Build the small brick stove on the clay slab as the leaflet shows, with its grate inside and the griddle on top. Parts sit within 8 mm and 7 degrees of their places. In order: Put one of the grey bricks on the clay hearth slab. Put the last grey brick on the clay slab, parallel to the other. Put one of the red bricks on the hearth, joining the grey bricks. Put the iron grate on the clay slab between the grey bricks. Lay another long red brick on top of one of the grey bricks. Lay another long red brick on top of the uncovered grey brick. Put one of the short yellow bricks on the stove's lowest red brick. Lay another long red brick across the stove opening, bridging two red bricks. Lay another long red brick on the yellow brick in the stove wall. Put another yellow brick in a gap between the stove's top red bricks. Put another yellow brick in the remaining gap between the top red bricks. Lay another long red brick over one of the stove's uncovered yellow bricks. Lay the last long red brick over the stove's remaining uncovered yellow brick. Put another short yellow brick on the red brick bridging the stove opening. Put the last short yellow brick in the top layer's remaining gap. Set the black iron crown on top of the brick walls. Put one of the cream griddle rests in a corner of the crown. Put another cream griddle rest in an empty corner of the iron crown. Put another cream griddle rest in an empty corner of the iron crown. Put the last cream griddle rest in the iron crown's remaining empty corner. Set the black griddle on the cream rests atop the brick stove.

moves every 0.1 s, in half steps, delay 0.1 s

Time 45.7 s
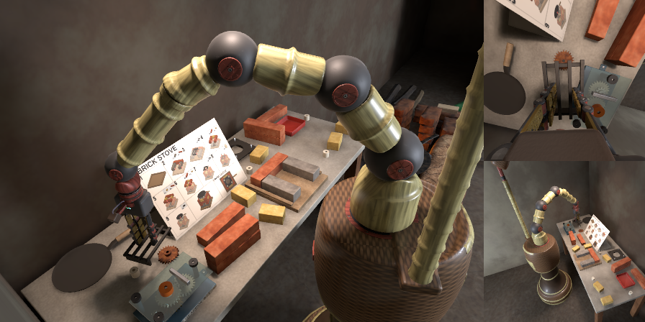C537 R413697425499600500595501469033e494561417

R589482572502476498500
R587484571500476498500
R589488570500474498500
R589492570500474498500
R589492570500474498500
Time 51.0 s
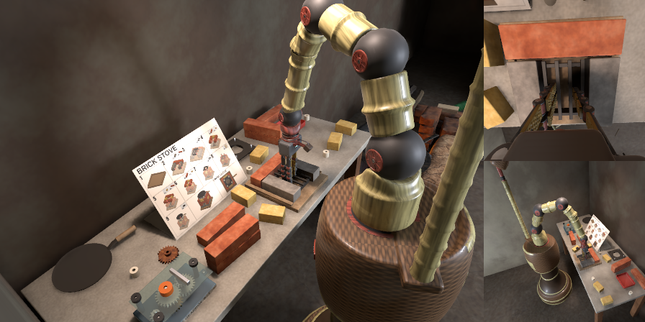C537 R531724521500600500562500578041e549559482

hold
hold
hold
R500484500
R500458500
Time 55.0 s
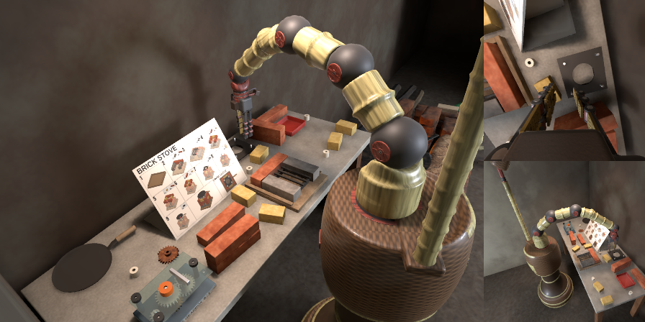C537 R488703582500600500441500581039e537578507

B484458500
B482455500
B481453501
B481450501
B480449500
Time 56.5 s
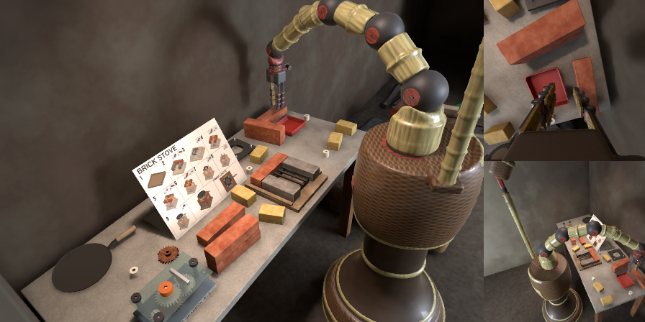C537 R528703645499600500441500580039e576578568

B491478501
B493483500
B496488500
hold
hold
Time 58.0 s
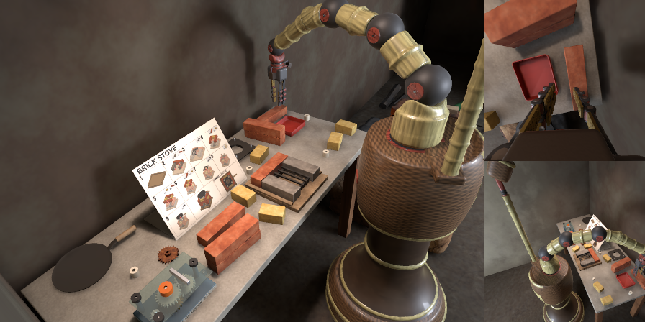C537 R529706657500600499433500574042e580583580

R465536523502480500500
R481534512502488500500
R496520504
hold
hold
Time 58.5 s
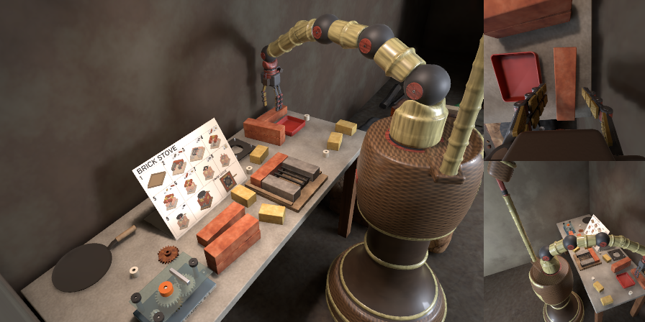C537 R522715662500600500424500565078e576599583

hold
hold
hold
R500512502500502500500
R499528506500504500500
R502546504
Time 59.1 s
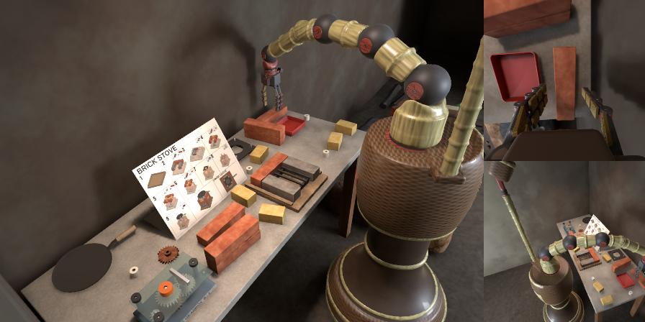C537 R522715662500600500424500565078e576600583

R502550500
R502544496
R502532496
R500514498
R502502496
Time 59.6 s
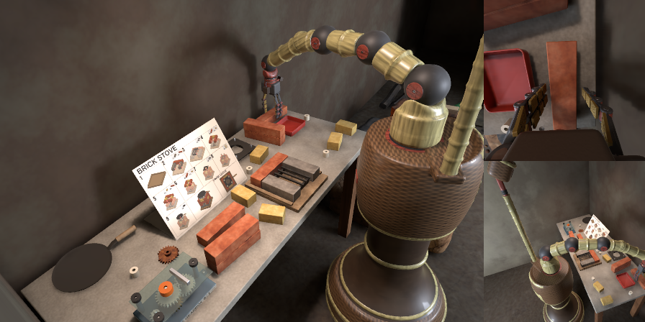C537 R522728663500600500425500566078e575610585

hold
hold
hold
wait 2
R502494496
hold
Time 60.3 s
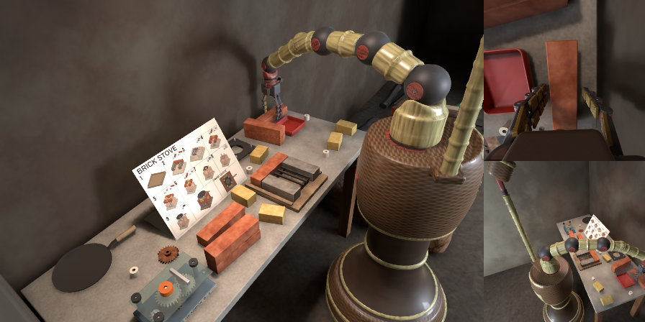C537 R522729663500600500425500566078e575611585

hold
hold
R502496496500500500462
hold
hold
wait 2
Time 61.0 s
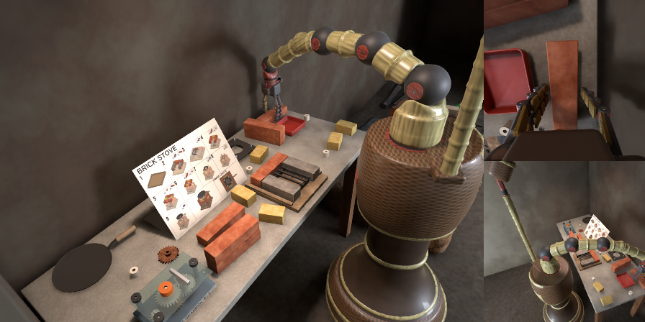C537 R522729663500600500425500566070e575611585

hold
hold
hold
hold
hold
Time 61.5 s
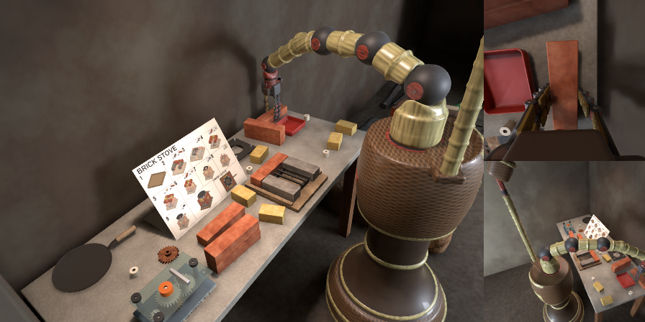C537 R522729663500600500425500567054e575611585

R502490498
R502472498
R502446496
R501410494502502502500
R504382482502506502500
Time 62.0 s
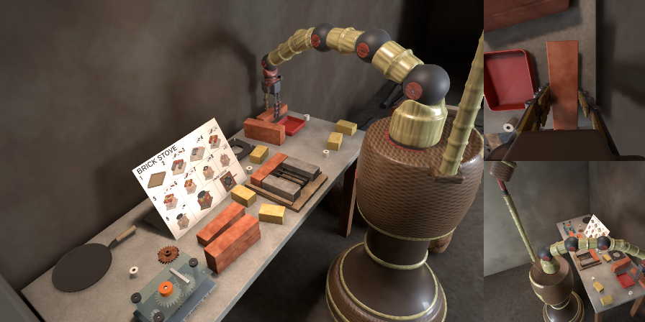C537 R522724663500600500425500567054e575607585

R506384458500514500500
R509398435500522500500
R511424411498528498500
R512438401498534500500
R513454393498536500500
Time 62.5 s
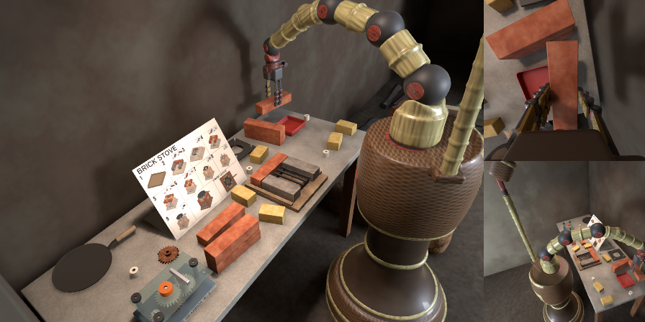C537 R524701648500600501439499579054e578579575

R515462391498536500500
R516470387498538498500
R516476387498538498500
R514482387498538500500
R516484387498538500500
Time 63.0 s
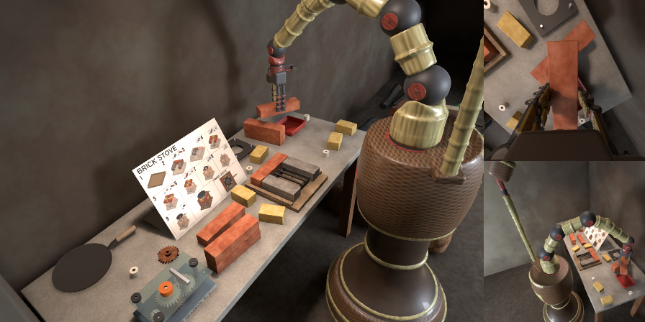C537 R528695619500600501469499595054e581558559

R516488387498538500500
R516492387498538500500
R516496387498538500500
R516498387498538498500
R516502387498538498500
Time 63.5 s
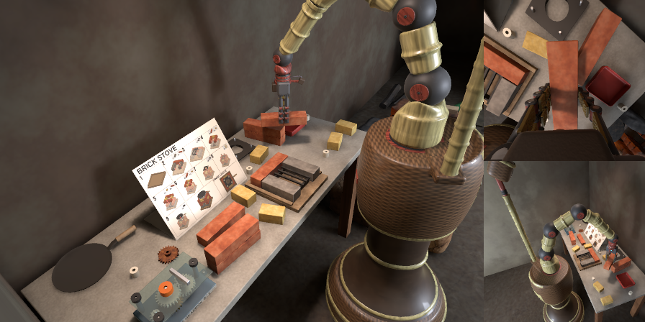C537 R532695590499600501505499600054e583547544

R514502387500536500500
R516506387500536500500
R516508389498536500500
R515512393498536500500
R514514401498534500500
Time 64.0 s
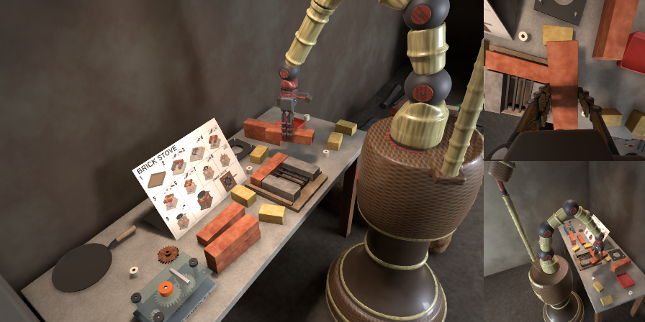C537 R536699558500600501542499591054e584541527

R513516411498530500500
R512518423498524500500
R508520441498518500500
R507522456498514500500
R504512476498508500500
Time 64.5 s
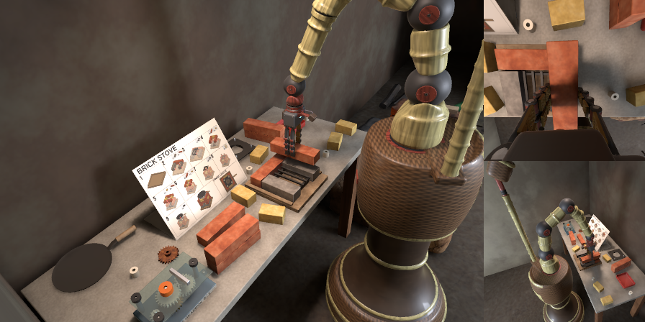C537 R538705541500600501559499580054e581542521

hold
hold
R504492500
R502494500
R502498504
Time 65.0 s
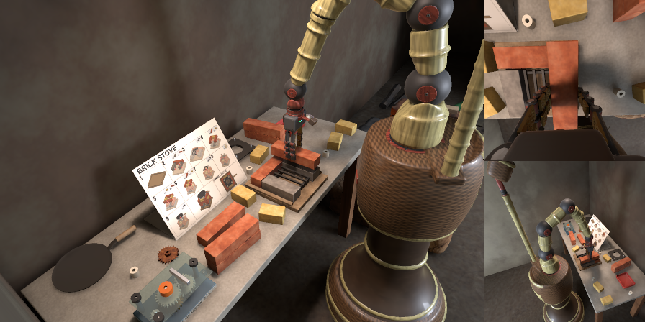C537 R538707539500600500561500579054e580543520

R501504510
R501512508
R502516504
R502514500
R502508498
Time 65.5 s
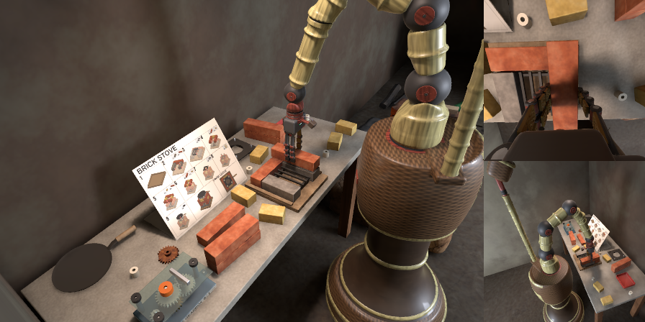C537 R538712540500600500561500579054e577547522

R502500498
hold
hold
R502504498502500500524
hold
hold
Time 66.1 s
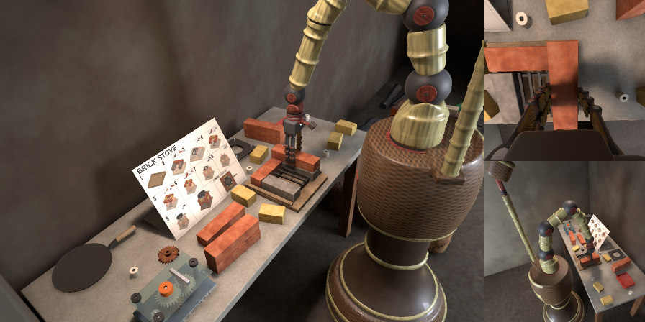C537 R538712540500600500561500579054e576547523

hold
hold
hold
hold
hold
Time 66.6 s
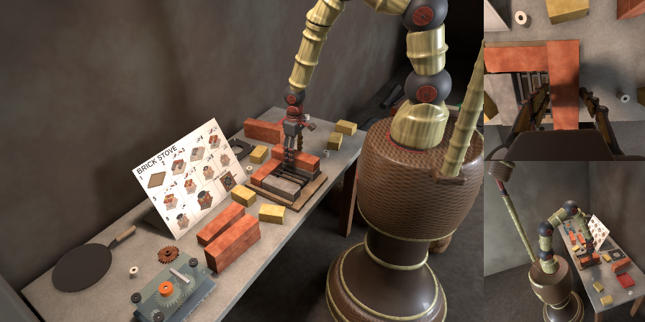C537 R538713540500600500561500579074e576548522

R502482500
R502456500
R491434485500494500500
R478428460498484500500
R463438434498474500500
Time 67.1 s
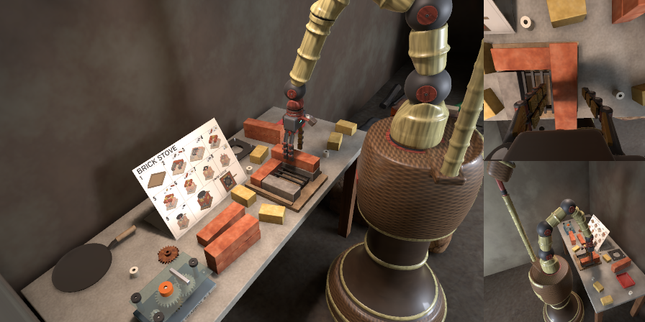C537 R537704538500600501559500581078e582540517

R450454418500466500500
R445468412500462498500
R443478410498462500500
R445484410498462500500
R445488410498462500500
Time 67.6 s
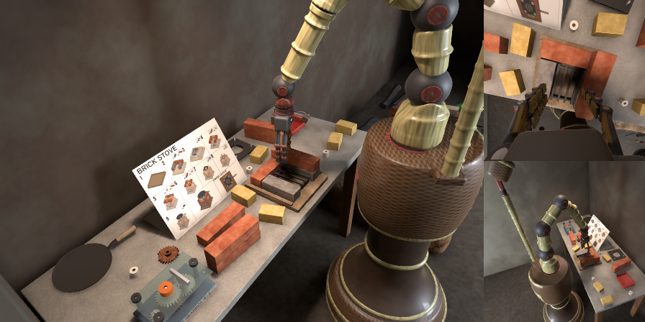C537 R525695519500600501534499594078e580538506

R445490410498462500500
R445494410498462502500
R445496412498462502500
R445498412498462500500
R445500410498462500500
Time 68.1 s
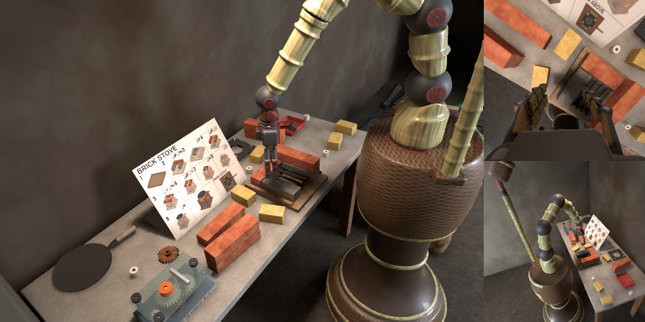C537 R510693495500600501500499600078e574540494

R447504410498462502500
R445504412498462502500
R445504412498464500500
R445508412498464500500
R447510412498462502500
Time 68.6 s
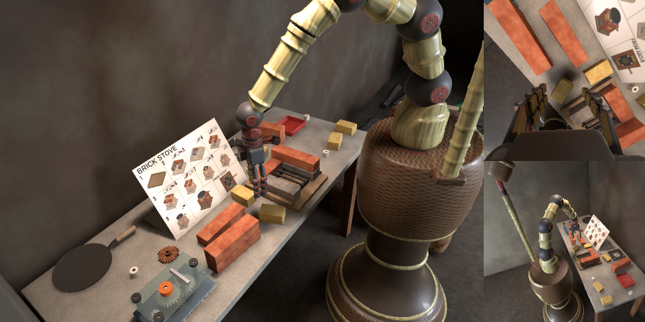C537 R495694471501600501466499594078e564547482

R449510414498462502500
R450512418498464502500
R454514425498468502500
R459516433498472502500
R467518446498476502500
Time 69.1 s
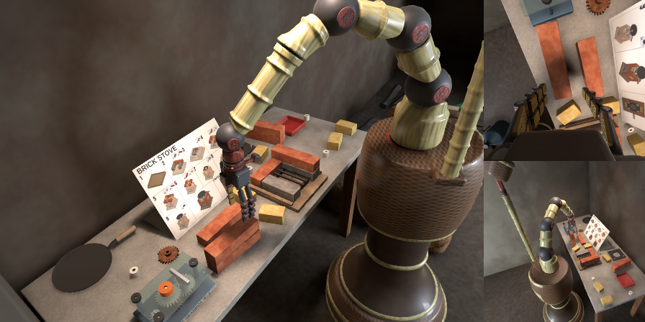C537 R481699449501600501438499578078e555558470

R476524459498482502500
R486520476498488502500
R495508489
hold
hold
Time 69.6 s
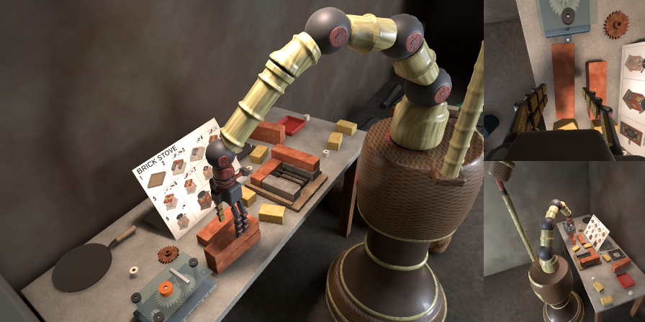C537 R475704439500600500427500568078e551565465

hold
hold
hold
R502496504
R501496506
hold
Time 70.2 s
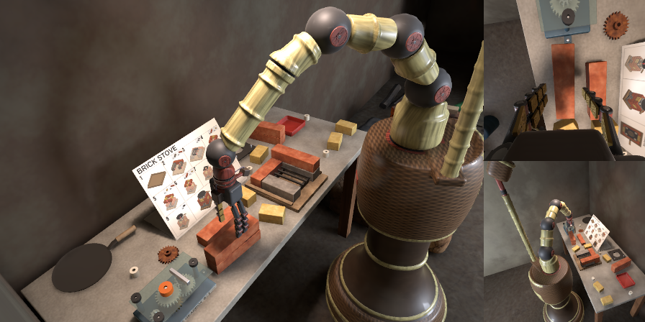C537 R475704439500600500427500568078e551565465

hold
hold
R500508496
R497522494
R498540496
R500550500
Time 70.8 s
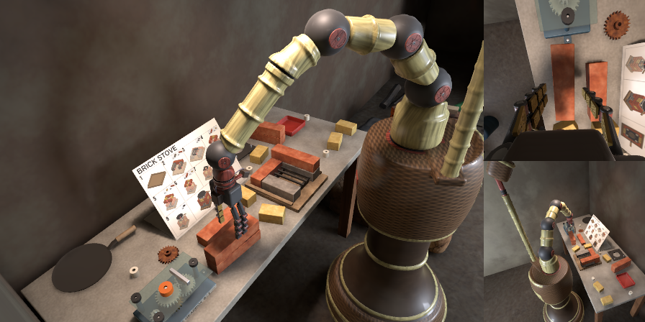C537 R474707438500600500427500568078e549569464

R504546500500500500500
R504534502
R504514502
R504502502
hold
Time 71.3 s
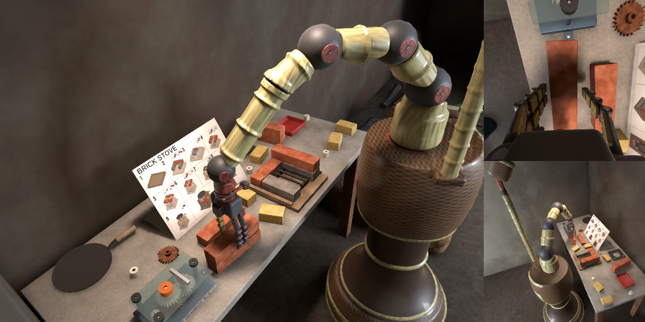C537 R474717439501600500427500568078e546574463

R502496500
R502496500500500500462
hold
R502496502
hold
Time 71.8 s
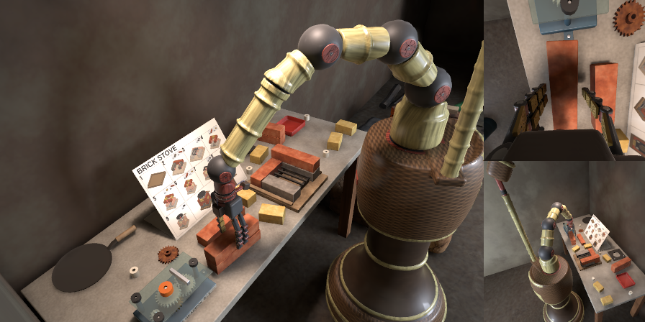C537 R474717438500600500427500568078e546574463

hold
hold
hold
hold
hold
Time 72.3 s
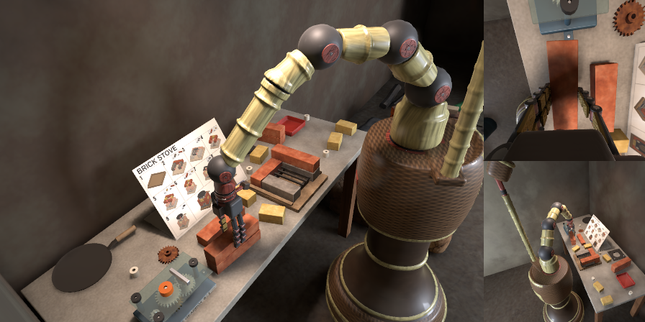C537 R474717438500600500427500569055e546574463

hold
hold
hold
R502492502
R503476506500504500500
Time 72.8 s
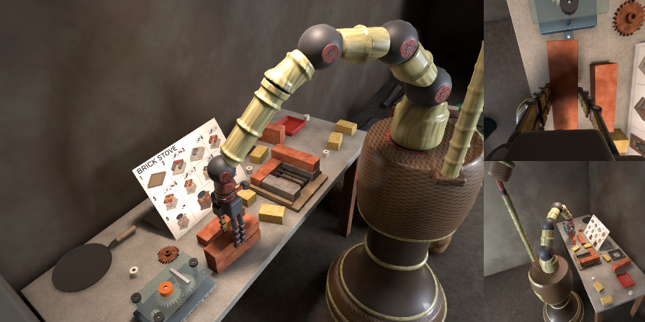C537 R474717438500600500427500569054e546574463

R509454515500508500500
R519438534500520502500
R533432552500530502500
R542444565500536500500
R538456564500538500500
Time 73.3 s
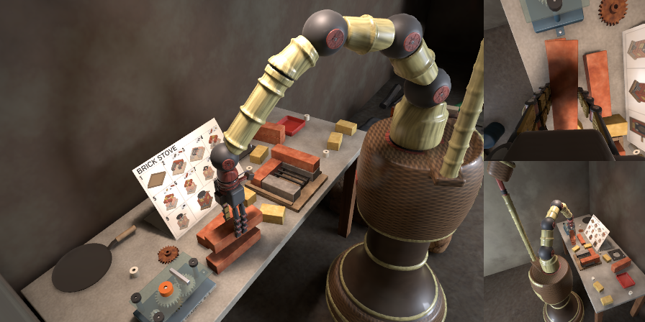C537 R479707447499600500440500580054e553562470

R536470564500538498500
R536474564500538498500
R538476564500538498500
R540476564500538500500
R539478566502538500500
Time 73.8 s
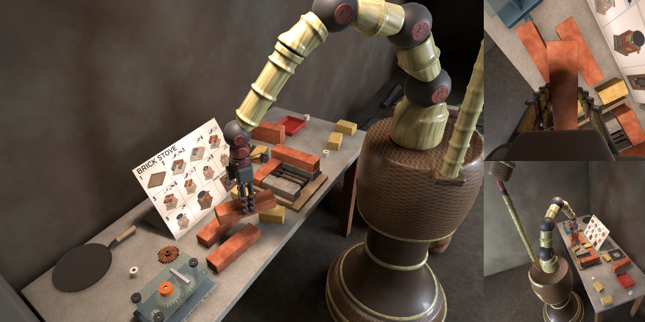C537 R487702462500600500468500595054e558555477

R539480566502536500500
R538482564500536500500
R540486564500538498500
R538486564500538498500
R538488564500538500500
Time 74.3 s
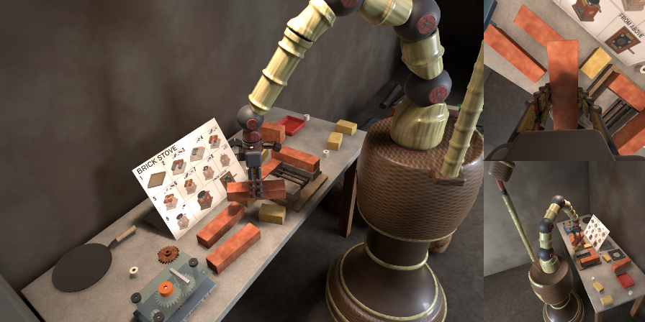C537 R498699480500600500506500600054e565547488

R540490564500538500500
R542494565502538500500
R540496564502536500500
R538500564500536500500
R536506562500536498500
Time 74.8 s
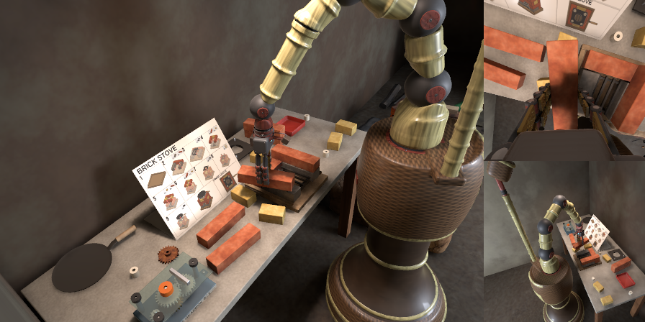C537 R508700497499600500540500592054e570544497

R536514560500534498500
R529522547500526500500
R521526530500518500500
R510514515502510500500
R504500504
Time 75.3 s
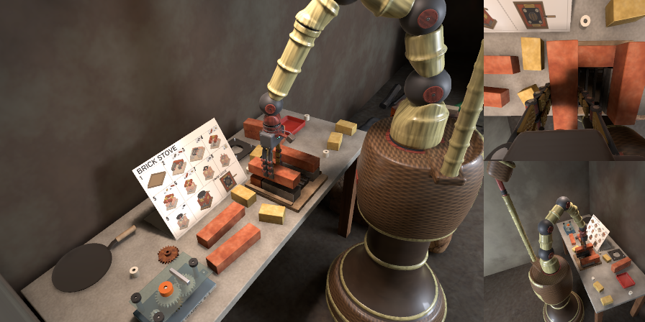C537 R515707509500600500561500579054e568547503

hold
hold
R502496502496500498500
R500504502494500495500
R498512502
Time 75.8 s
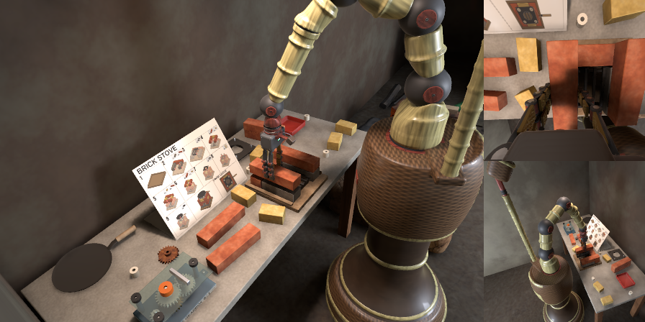C537 R515707509501600499562500579054e567548504

R500514502
R502510500
R504504500
R504498500
hold
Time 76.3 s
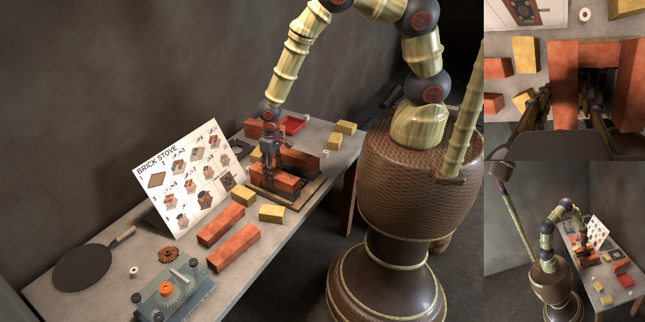C537 R514712509502600499562500579054e565551504

hold
R502500502498500498524
hold
hold
hold
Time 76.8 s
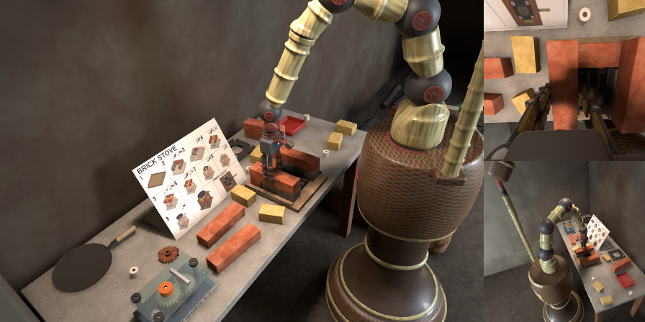C537 R514712509501600499562500579055e564551504

hold
hold
R504496500
hold
R504492500
